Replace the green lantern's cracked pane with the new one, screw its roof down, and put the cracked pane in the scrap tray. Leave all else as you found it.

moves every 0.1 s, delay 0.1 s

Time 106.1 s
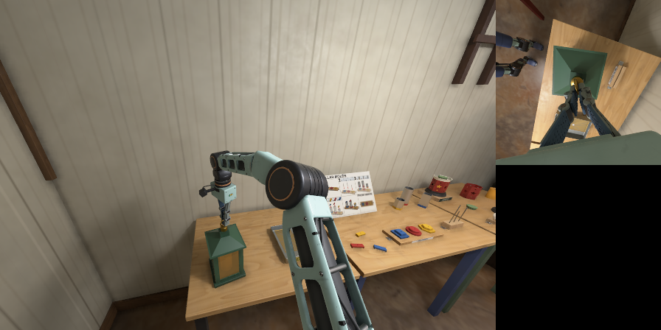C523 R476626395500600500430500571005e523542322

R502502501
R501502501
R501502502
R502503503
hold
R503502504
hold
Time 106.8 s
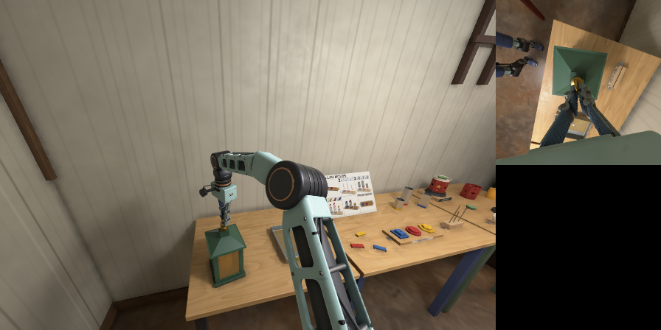C523 R476626395500600500430500571005e523543323

R505502505
R506503505501500500500
hold
R505502504
R504502502500500499500
hold
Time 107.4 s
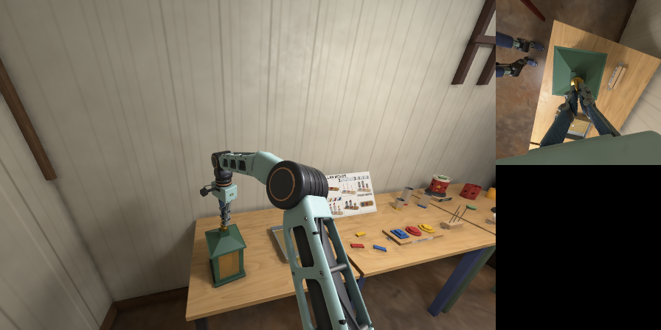C523 R476626396499600500429500571005e524543323

R504501501
R503500501500501500500
R502499500
R502500500
R501501500
R501502500
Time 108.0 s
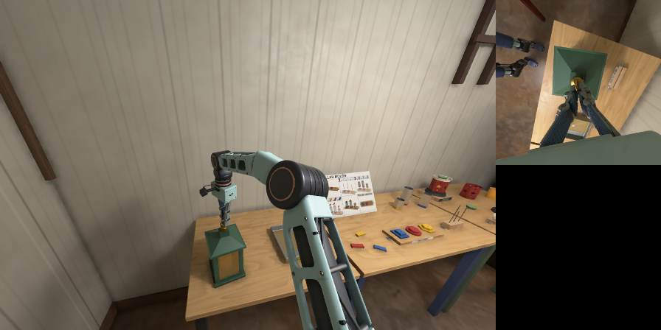C523 R476626395499600499430500571005e523543322

R501503500
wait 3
R502502499
R502502498
R502502497
R502502496
hold
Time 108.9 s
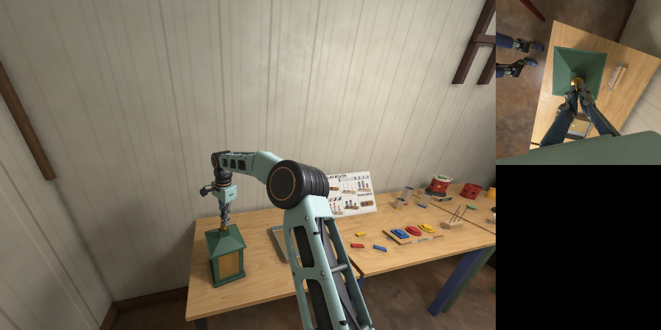C523 R476626395499600500430500571005e524542322

R501503496499500499500
R501502497
R500501498
R500500499
R500499500499501500500
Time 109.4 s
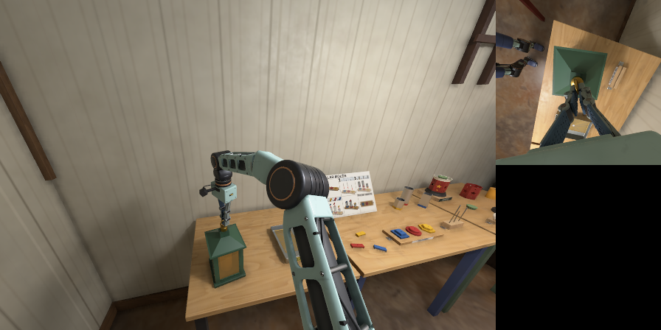C523 R476626395500600500430500571005e523542322

R500500501
R500501501
R500502501
hold
R500503501
hold
R500502500
R500502501
